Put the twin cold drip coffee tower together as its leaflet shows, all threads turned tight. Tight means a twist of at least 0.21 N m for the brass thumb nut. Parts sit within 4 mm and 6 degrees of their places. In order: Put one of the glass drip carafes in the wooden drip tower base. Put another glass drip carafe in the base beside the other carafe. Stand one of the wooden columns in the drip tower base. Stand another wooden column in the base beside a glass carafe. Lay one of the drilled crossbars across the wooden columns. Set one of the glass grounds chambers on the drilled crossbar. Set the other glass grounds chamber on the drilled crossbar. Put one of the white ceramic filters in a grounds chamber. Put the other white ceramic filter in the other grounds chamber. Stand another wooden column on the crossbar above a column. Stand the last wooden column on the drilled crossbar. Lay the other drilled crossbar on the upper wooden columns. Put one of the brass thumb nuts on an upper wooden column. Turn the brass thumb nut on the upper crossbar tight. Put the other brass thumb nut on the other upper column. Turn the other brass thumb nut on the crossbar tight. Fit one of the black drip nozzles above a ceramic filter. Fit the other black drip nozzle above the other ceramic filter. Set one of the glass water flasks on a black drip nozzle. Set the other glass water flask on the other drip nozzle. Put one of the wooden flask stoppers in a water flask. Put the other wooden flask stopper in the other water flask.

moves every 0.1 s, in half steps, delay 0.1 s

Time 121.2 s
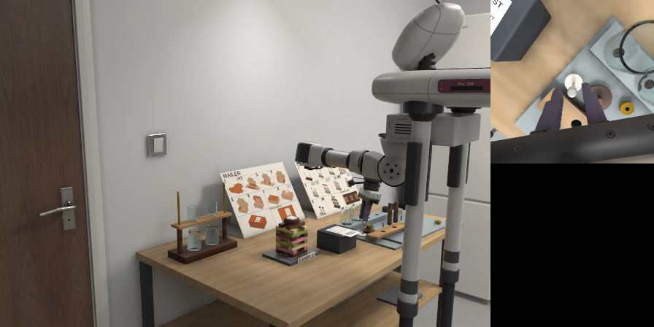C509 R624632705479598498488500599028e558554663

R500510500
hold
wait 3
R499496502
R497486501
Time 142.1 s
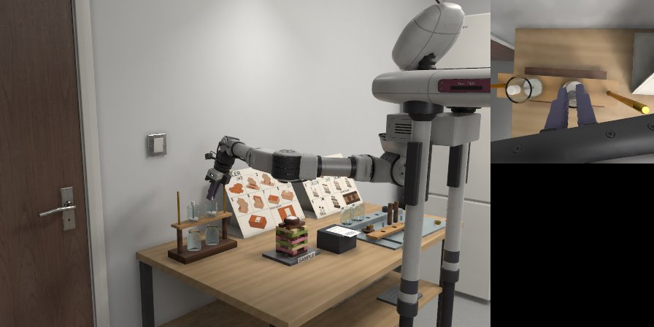C509 R465600678466592521551499586012e530551587

hold
hold
hold
R500502500500500500512
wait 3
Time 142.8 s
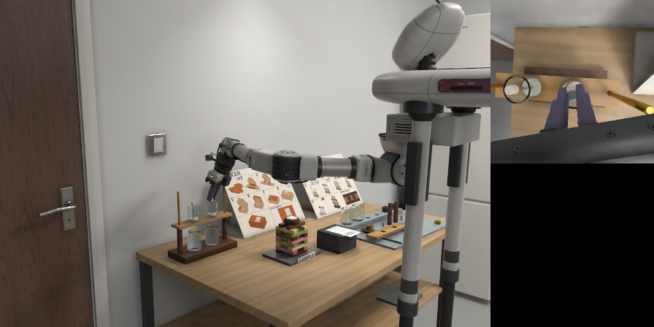C509 R465601678465591521551500586012e530552587

hold
hold
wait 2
R499484502
R500468500
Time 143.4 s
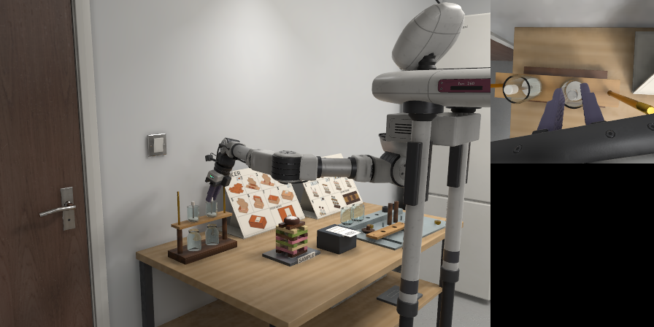C509 R465601678465591521551499586024e530552587

R502456501
R506454500
R523446501e503478493
R547440502
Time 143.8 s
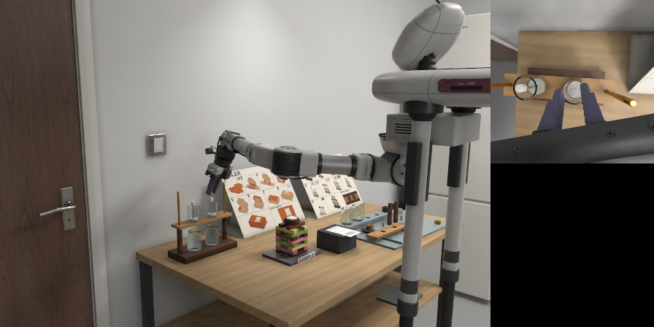C509 R465593678465591521551499586024e530548587

R575450507
R596466513
R608488522
R610502527500500500509
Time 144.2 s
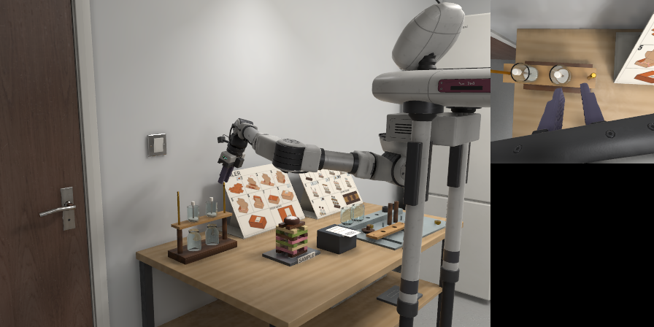C509 R480582680465591521551500586024e532542583

R609514533
R608522537e496506520
R606530541e495506533
R602534541e495506543
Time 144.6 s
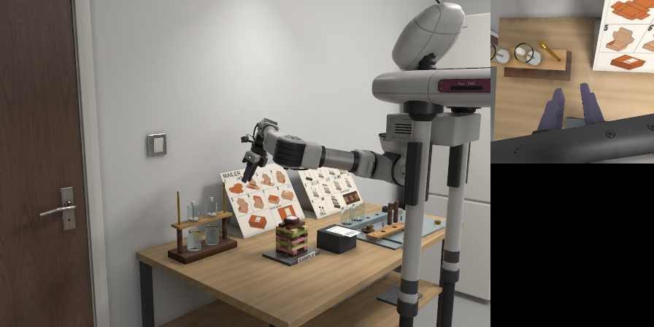C509 R503584687464591521551500586024e532541585

R599538544
R598540546
R595544547
R593546546
